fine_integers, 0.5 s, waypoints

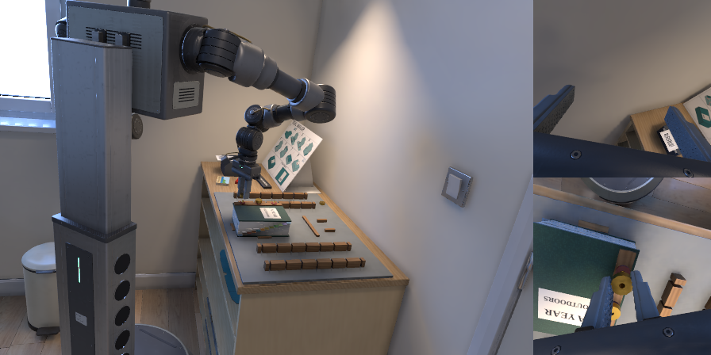R 333 -242 114, 0 0 -100, 40 92 0, 23. L 584 342 435, 85 20 -49, 24 -97 2, 110. Base. Camera -857 -837 652, 87 37 -33, 43 -89 12
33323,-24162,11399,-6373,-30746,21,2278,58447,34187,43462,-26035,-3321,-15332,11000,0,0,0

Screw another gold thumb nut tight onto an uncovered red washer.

33347,-24134,9748,-6914,-30656,-10,0,58449,34198,43470,-26033,-3324,-15339,11000,-1,-1,0
